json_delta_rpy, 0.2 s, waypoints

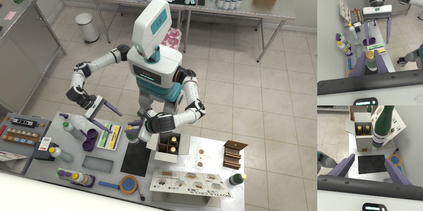R 523 13 349, -4 71 -71, 100 6 0, 101. L 545 142 468, 12 -70 -71, -98 -18 0, 28. Base. Camera 772 444 1315, -41 -24 -88, -47 88 -2

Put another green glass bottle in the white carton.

{"right": {"position": {"x": -0.7, "y": -0.3, "z": 0.5}, "rotation": {"roll": 0.0, "pitch": -0.1, "yaw": -0.1}}, "left": {"position": {"x": -1.0, "y": -0.3, "z": 1.9}, "rotation": {"roll": -0.2, "pitch": -0.1, "yaw": -0.1}, "grip": 0.14}, "base": {"forward": 0.0, "left": 0.0, "turn_left": 6.4}}
